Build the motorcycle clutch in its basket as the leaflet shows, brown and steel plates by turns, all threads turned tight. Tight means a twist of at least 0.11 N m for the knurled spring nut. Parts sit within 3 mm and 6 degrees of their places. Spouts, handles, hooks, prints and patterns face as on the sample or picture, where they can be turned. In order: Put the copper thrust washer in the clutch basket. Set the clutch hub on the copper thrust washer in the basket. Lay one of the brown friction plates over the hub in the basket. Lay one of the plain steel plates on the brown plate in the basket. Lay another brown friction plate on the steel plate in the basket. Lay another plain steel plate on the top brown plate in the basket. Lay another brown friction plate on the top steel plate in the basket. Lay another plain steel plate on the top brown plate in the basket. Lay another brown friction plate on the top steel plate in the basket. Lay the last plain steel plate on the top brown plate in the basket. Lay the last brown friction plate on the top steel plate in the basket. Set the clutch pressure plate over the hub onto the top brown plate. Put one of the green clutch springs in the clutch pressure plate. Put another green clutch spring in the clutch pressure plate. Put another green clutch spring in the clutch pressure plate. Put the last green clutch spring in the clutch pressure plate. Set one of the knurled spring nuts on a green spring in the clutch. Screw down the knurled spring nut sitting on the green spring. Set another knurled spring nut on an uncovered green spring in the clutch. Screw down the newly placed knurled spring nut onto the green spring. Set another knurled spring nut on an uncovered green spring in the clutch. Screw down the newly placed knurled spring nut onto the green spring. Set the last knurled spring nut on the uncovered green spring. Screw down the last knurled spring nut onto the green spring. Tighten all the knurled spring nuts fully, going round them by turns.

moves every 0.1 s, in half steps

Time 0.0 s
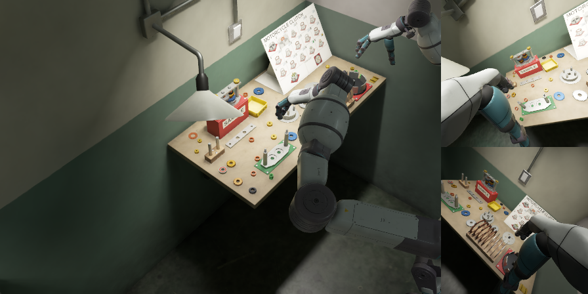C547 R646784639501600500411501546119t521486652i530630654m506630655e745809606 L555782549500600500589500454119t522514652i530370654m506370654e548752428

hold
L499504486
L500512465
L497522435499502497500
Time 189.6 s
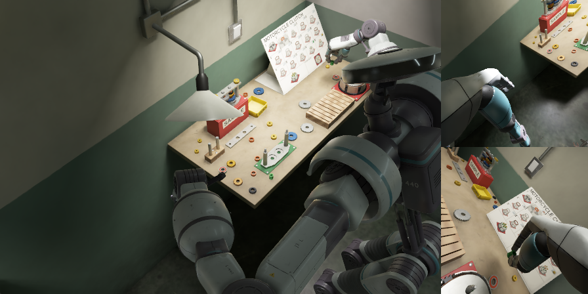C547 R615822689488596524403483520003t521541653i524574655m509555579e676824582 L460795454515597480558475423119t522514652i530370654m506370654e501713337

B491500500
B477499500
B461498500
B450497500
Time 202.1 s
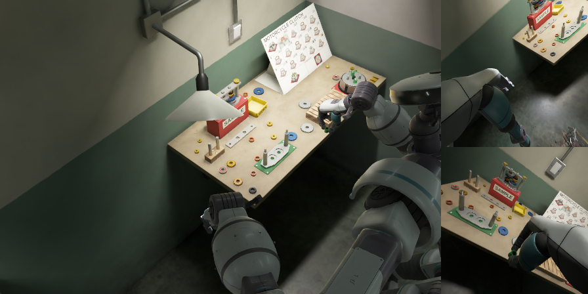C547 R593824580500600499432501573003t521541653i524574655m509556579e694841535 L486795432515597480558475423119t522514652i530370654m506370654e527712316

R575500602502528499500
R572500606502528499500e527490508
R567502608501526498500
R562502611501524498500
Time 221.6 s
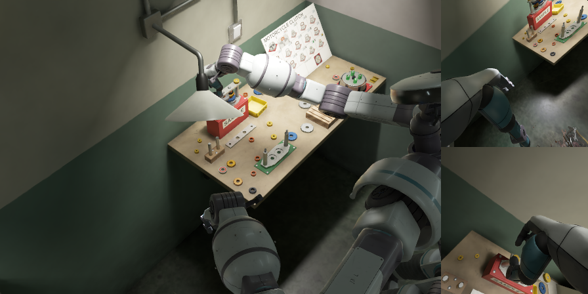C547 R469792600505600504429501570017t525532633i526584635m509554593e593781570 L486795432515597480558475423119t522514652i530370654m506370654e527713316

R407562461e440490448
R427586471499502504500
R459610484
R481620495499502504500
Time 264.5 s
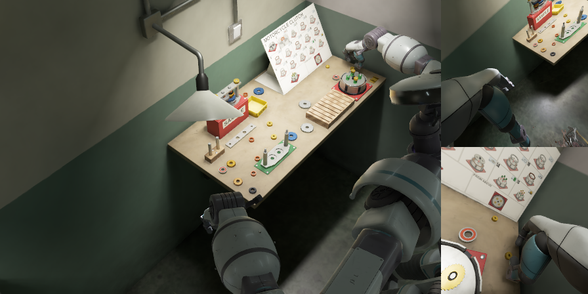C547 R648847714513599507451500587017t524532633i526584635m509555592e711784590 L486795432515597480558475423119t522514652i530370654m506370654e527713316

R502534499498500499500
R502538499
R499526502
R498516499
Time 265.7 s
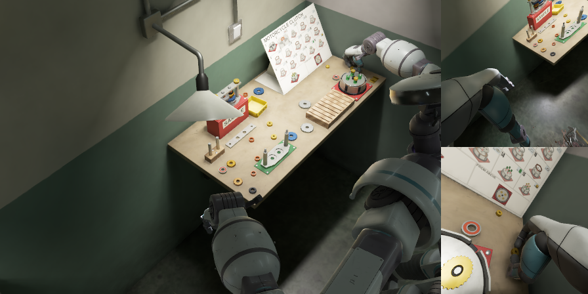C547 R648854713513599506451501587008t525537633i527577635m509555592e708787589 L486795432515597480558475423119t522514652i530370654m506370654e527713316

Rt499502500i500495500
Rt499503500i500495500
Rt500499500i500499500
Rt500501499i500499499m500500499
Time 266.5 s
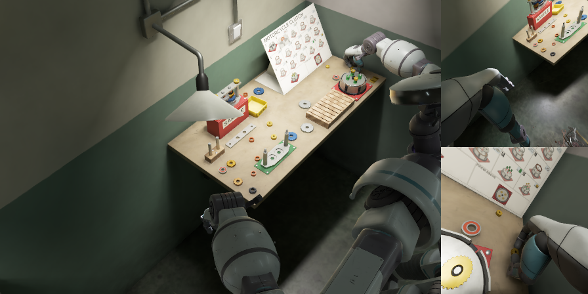C547 R648855713513599506451501587005t524538633i527574635m509554588e709787589 L486795432515597480558475423119t522514652i530370654m506370654e527713316

Rm500500496
Rt501505499m500500496
Rm500500496
R500496500
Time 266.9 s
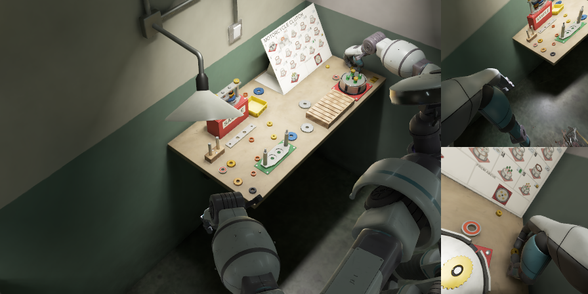C547 R648854713513599506451501587005t524539633i527574635m509554583e708787589 L486795432515597480558475423119t522514652i530370654m506370654e527713316

R500490500m500500496
R500484500
R500482500
R497474495m500501498
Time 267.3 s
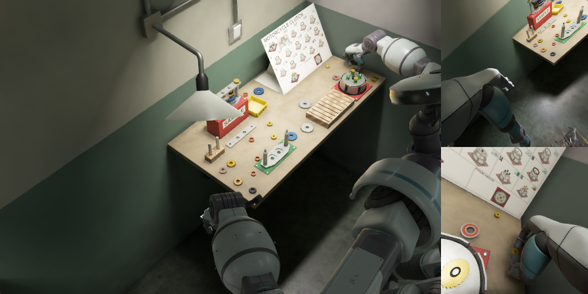C547 R648851713513599506451501587005t524539633i527574635m509554580e709785589 L486795432515597480558475423119t522514652i530370654m506370654e527713316

R494462484
R488442468
R482420447499502502500
R471416425497504503500
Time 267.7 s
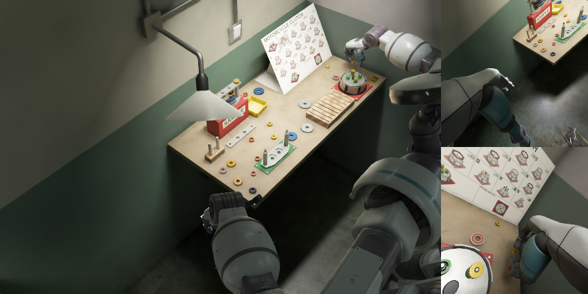C547 R645837705512599506452500588005t524539633i527574635m509555578e718781588 L486795432515597480558475423119t522514652i530370654m506370654e527713316

R464430407494506507500e565454485
R459460395493508509500
R458486392494506507500
R465504405495504505500
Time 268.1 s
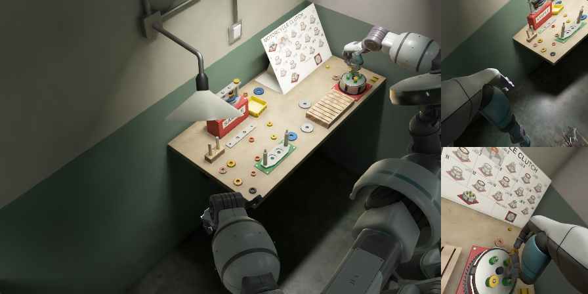C547 R636830683508600503456500590005t524539633i527574635m509555578e731772584 L486795432515597480558475423119t522514652i530370654m506370654e527713316

R474506430
R485504458
R492502483498500501500
hold
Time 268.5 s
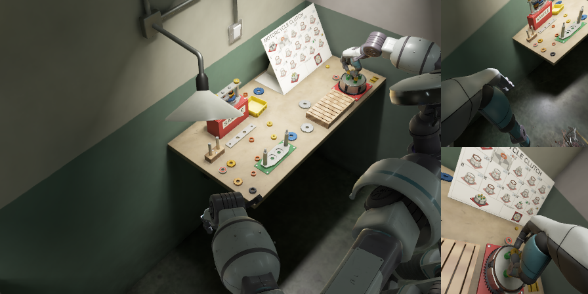C547 R633830675507600503457501590005t524539633i527574635m509555578e734771582 L486795432515597480558475423119t522514652i530370654m506370654e527713316

hold
hold
hold
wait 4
R500506500498502501500
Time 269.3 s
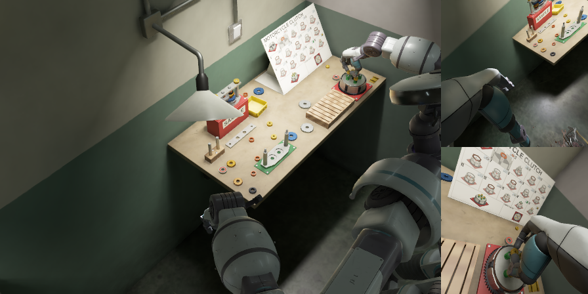C547 R633830675507600502457501590005t524539633i527574635m509555578e734771582 L486795432515597480558475423119t522514652i530370654m506370654e527713316

R499512502
R498514501
R500512500
R500510500
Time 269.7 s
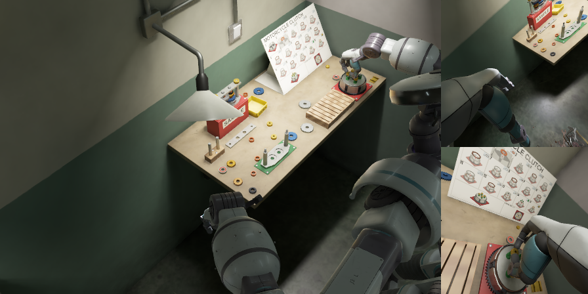C547 R633833675506600501458502591005t524539633i527574635m509555578e733772582 L486795432515597480558475423119t522514652i530370654m506370654e527713316

R500508500
R500504500
Rt501506498i500495499
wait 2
Rt501504498i501496498
Rt500501499i500499499
Rt500499500i500500499
Ri500501500
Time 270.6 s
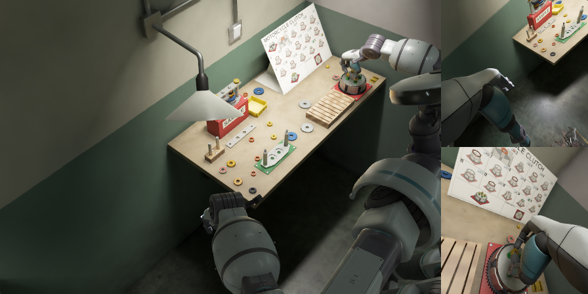C547 R633834675506600501458502591007t524537633i527575636m509555578e733773582 L486795432515597480558475423119t522514652i530370654m506370654e527713316

Rt500499500i500501500
Rt500499500i500501500
Rt500497500i499503500
Rt500494501i499508499m500499504
Rt500496500i499507500m500499507
Ri500504500m500500507
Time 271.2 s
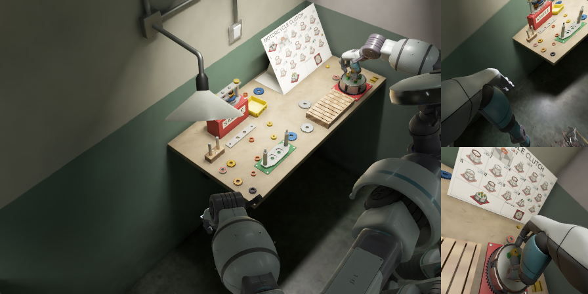C547 R633834675506600501458502591015t524533633i526582635m509554583e733773582 L486795432515597480558475423119t522514652i530370654m506370654e527713316

R500502500m500500508
Rm499500507
Rm499500506
Rm500500504
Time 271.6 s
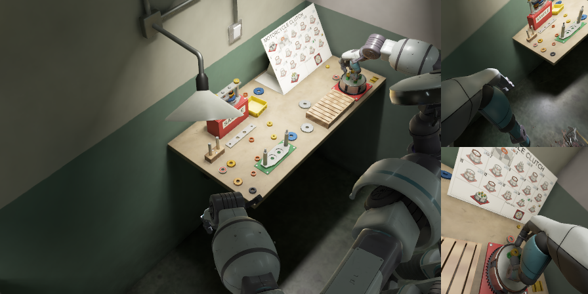C547 R633834675506600501458502591015t524533633i526582635m508554591e733773582 L486795432515597480558475423119t522514652i530370654m506370654e527713316

hold
R498502499t500501500i500498500
R480502488498500506500t500505500i500495500
R468502474497500512500i500495500
R488508453499500510500i500495500
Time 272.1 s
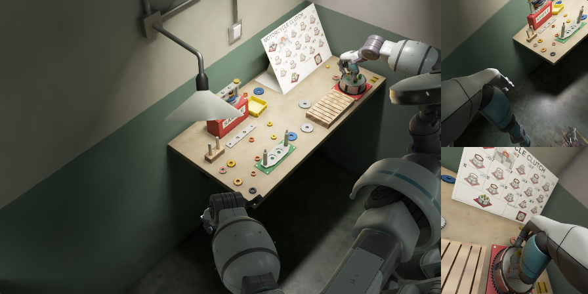C547 R629834672502600499458502591010t524536633i526578635m509554593e733775581 L486795432515597480558475423119t522514652i530370654m506370654e527713316

R521512441t500502500i501495500e552438486
R536506462t500502500i501495500e548422493
R532500497t500502500i501495500e525446499
R513502529t500503500i500494500
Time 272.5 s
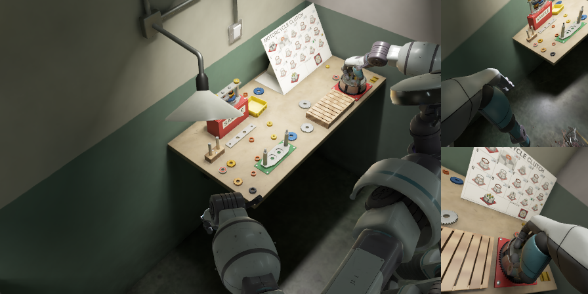C547 R634836665500600501457500590005t524539633i528575636m509554593e741763580 L486795432515597480559475423119t522514652i530370654m506370654e527713316

R494504548t500504500i500494499
R482506557t500504500i500495500
R475504557t500504500i500501501
R471502556t500504500i499503501
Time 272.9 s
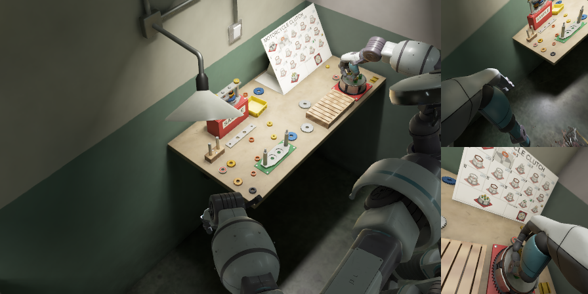C547 R630836675500600499457501590000t525542634i528566635m509554593e733774582 L486795432515597480558475423119t522514652i530370654m506370654e527713316

R471498550t499502499i500499500
R473500528t497508496i501494497m500500497
R480502498500500500500t498510494i502490495m500499496
R504500466t499511494i501491495
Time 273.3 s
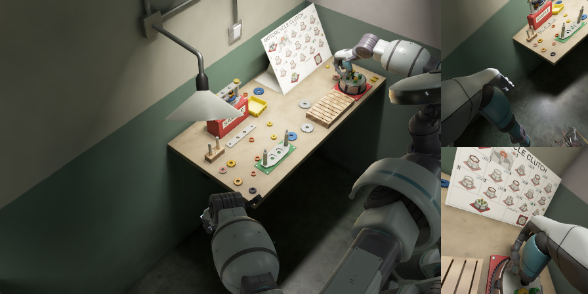C547 R624836680501600499458501591000t525546632i529563633m509554590e725780584 L485795432515597480558475423119t522514652i530370654m506370654e527713316

R529498442t500508496i501493497m500500496
R541496430t500507497m500500496
R540500432t501506498i501495498m500500496e566408488
R538502463t500502499i500499500m500500496e547408497
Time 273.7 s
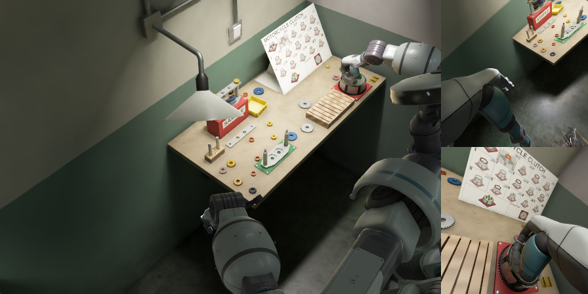C547 R631836666500600500458500591000t525547632i528562633m509554586e739767580 L486795432515597480558475423119t522514652i530370654m506370654e527712316

R535502500t500500501i500502502m500500496e525438501
R515504529i500502501e497502503
R496504551i500503501m500501499e471550508
R482506563m500501501
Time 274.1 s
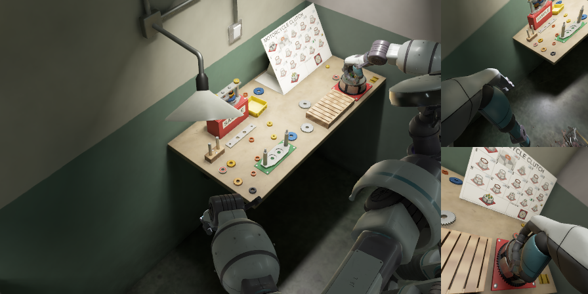C547 R633835668500600501456500590000t524544633i529560633m509554582e739764581 L485796431515597480559475423119t522514652i530370654m506370654e527713316

R476508570t500502499i499505502m500501502
R472506563m500500502
R474500553t498505498i500498500m500500502
R474500526t496510496i501495497m500500501
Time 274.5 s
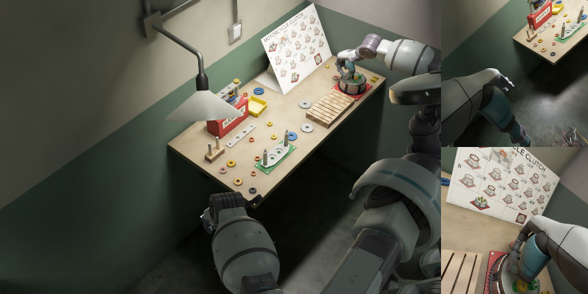C547 R627836680501600499458501591000t529544633i528564635m509555584e727777584 L485795432515597480558475423119t522514652i530370654m506370654e527713316

R476500495t497513494i502492495m500500498
R502500465t498511495i501493496m500500496
R527500443
R541498430m500501497
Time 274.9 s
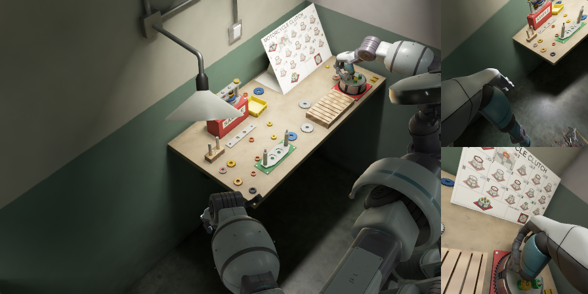C547 R627837674501600500458500591000t525548632i529563634m509555581e732774583 L486795433515597480558475423119t522514652i530370654m506370654e527713316

R540498432m500501498e566402488
R540500463t500504498i501497499m500500497e544404498
R535502500t499499500i500502501m500501497
R515506529m500501500
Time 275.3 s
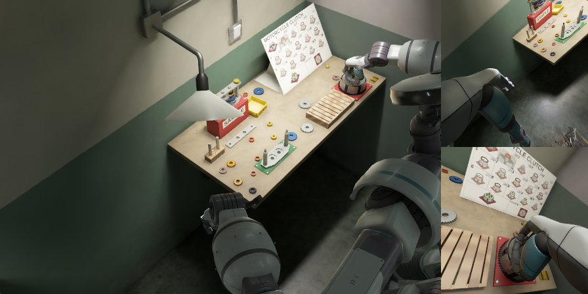C547 R635836665500600500458500591000t525547633i529563634m509556578e742757581 L486795432515597480558475423119t522514652i530370654m506370654e527713316

R494504550t499499500i499503501m500500503
R480506563m500499505
R474506568m500499505
R472504561t500503499i500501500m500499504
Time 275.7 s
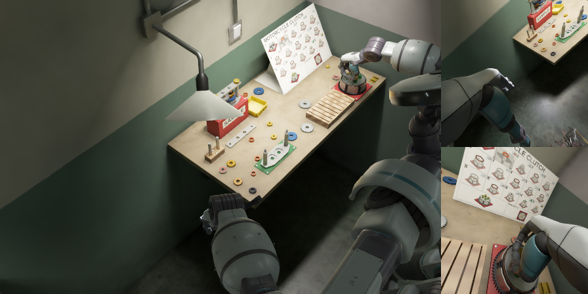C547 R630836675501600500457501590000t526544633i529564634m509555582e733770583 L485795432515597480558475423119t522514652i530370654m506370654e527713316

R474500553t499508496i501494497
R473502528t497514494i501492496m500500499
R478500496i501493496m500500497
R502500465m500500496
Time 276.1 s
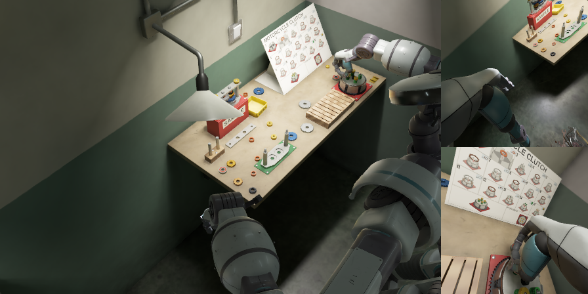C547 R624837680501600500458501591000t526547632i529562633m509555583e726777585 L485795432515597480558475423119t522514652i530370654m506370654e527713316

R527498443m500500497
R539498430m500501497
R540500432t499507497i499495498m500501497
R538502463t499502499i499500500m500501497e543418494
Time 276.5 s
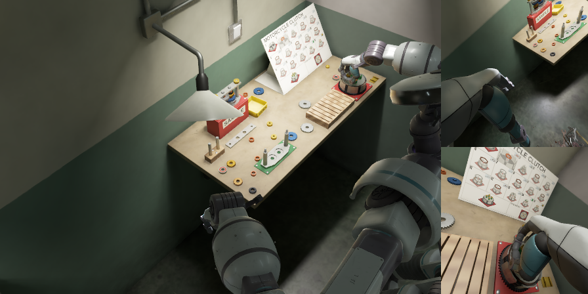C547 R632836666501600500458500591000t526548632i530563634m509556579e739764581 L486795432515597480558475423119t522514652i530370654m506370654e527713316

R534502499t498499500i499502501e520440502
R514500531i500502501m500500503e495502503
R496502551m500499505
R482506562t499501499m500499506
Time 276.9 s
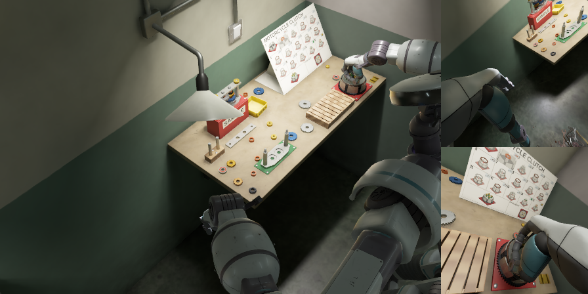C547 R633836668500600500456500590000t525545633i529561633m509556580e739762581 L485795431515597480559475423119t522514652i530370654m506370654e527712316

R476506568i499505502m500499504
R471504565m500500503
R471500556t500504498i500501501m500500502
R470504531t498516494i501493497m500500501
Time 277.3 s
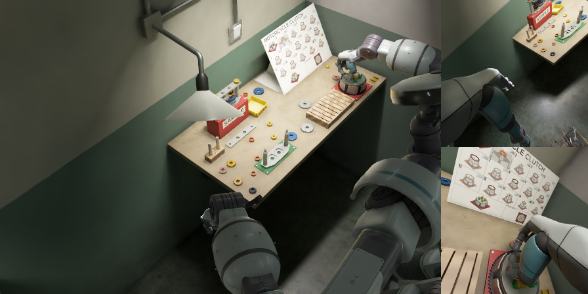C547 R627836679500600500458501591005t528535636i529565635m509555585e728775584 L486795432515597480558475423119t522514652i530370654m506370654e527712316

R474504503t497522491i501492495m500500498
R499504468t499515494m500500496
R527500443
R539498428i501494497m500500497
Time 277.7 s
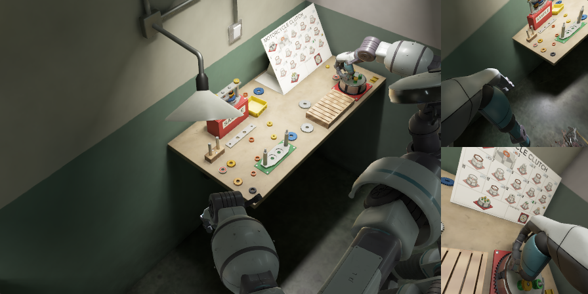C547 R627837674501600500458501591000t525548632i529563633m509555582e732773583 L485795433515597480558475423119t522514652i530370654m506370654e527712316

R541498430m500501497
R538500463t500504498i500497499m500500497e543422494
R531502501t499500500i499501501m500501497
R510502530t499499500i499502501m500501500
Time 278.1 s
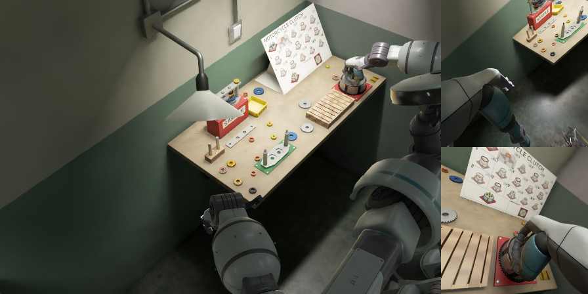C547 R634837665500600500457500591000t525547633i529563634m509555578e741758581 L486795432515597480558475423119t522514652i530370654m506370654e527712316

R494502550m500500503
R480506561t500501499i499505502m500499505
R474508569m500499505
R471510566m500499504
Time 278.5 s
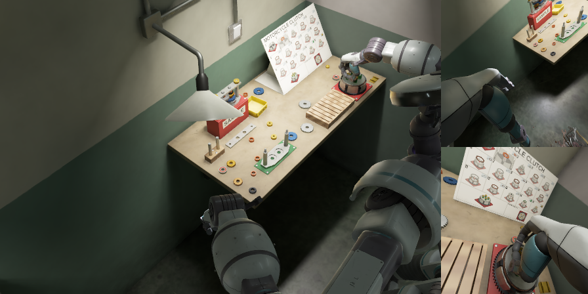C547 R630837674501600500457500590000t524544633i529562633m509555582e734771583 L486795432515597480558475423119t522514652i530370654m506370654e527713316

R471504556t500505498i500500501m500500503
R471502529t498517494i501493497m500500501
R473504507t498521491i502492495m500500498
R482504497t499514494i501494496m500500496
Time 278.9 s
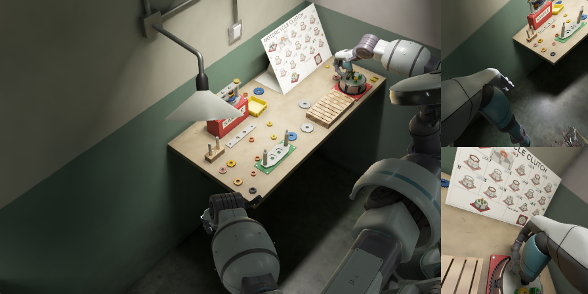C547 R624837680501600500458501591000t525546632i529561633m509555584e725778585 L485795432515597480558475423119t522514652i530370654m506370654e527713316

hold
Rm500501497
Rt501509496i500494497m500501498
Rt501507497i500496498m500501497
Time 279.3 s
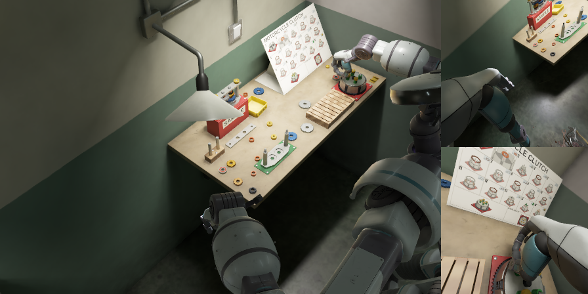C547 R623837679500600500458500591000t524548632i529562633m509556580e725778585 L486795432515597480558475423119t522514652i530370654m506370654e527713316

Rt500502499i499500500m500501497
Rt500499500i500502501
Ri500502501m500499502
R498500499m500499505
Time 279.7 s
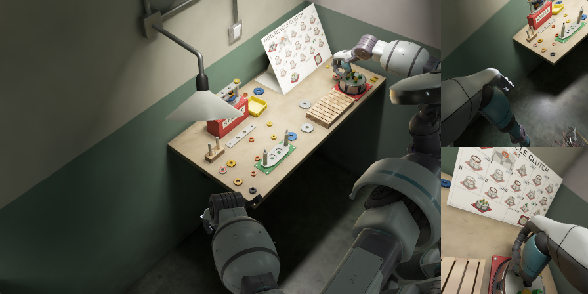C547 R623837679500600500458501591000t524547633i529565634m509556578e725778585 L486795432515597480558475423119t522514652i530370654m506370654e527713316

Rm500499506
Rt500504498i500497498m500499505
Rt501508496i501493496m500500501
R504498501t501506497i501496497m500500501
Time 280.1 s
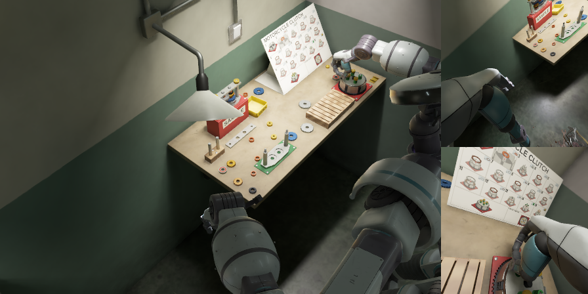C547 R623837679500600500458501591000t524548632i529564634m509555584e725779585 L486795432515597480558475423119t522514652i530370654m506370654e527713316

R506494502t500496500i499507501m500500504
R503486518500508500500t500485501i499518502m500500507
R499478541500522500500t500482503i498522502m499500507
R490482572500536500500i497515501m499500506
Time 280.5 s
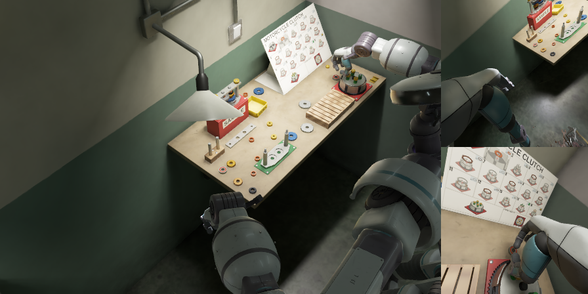C547 R624834684500600499465501594010t524537633i528579635m509555590e722780586 L486795432515597480558475423119t522514652i530370654m506370654e527713316

R484494601500546500500t500494500m500500503
R481512611501554498500t500499499
R482528601501556498500
R483540582503556497500
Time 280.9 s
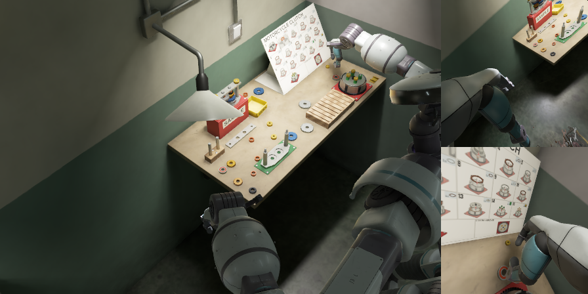C547 R620836705499600498501502600018t524531633i526585635m509555593e696788593 L486795432515597480558475423119t522514652i530370654m506370654e527713316

R487550567503556497500
R491552554505550497500t500501500i500499500
R492546541505542497500
R495530526503528497500
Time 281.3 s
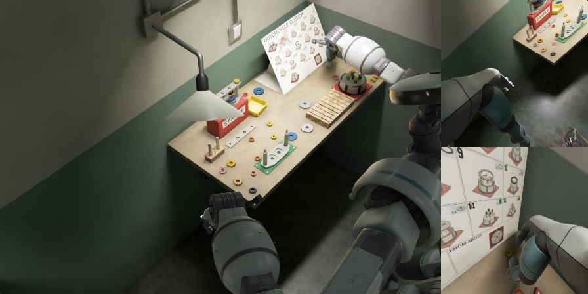C547 R618846717499600498537502593017t524532633i526585635m509555593e671788596 L486795432515597480558475423119t522514652i530370654m506370654e527713316

R497512512503514497500
R501502502
hold
hold
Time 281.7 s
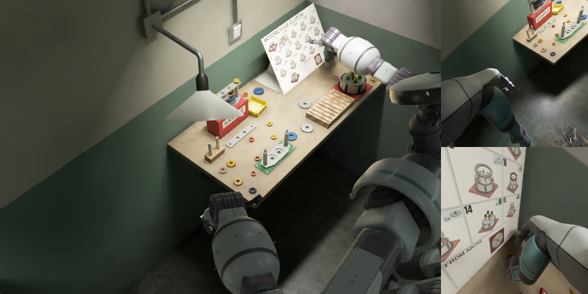C547 R618848719501600500543500590017t524532633i526584635m509555593e667788596 L486795432515597480558475423119t522514652i530370654m506370654e527713316

hold
hold
hold
hold
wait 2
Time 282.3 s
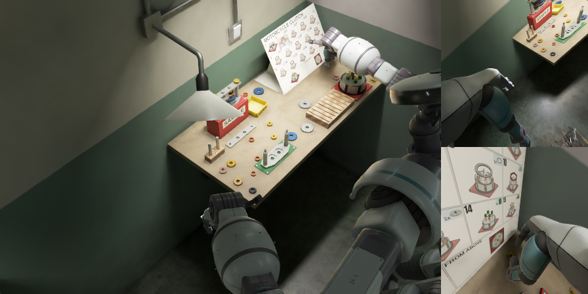C547 R618848719501600500543500590017t524532633i526584635m509555593e667788596 L486795432515597480558475423119t522514652i530370654m506370654e527713316

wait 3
R502514499500498500500
R502530499
R501534498
R498526499499500502500
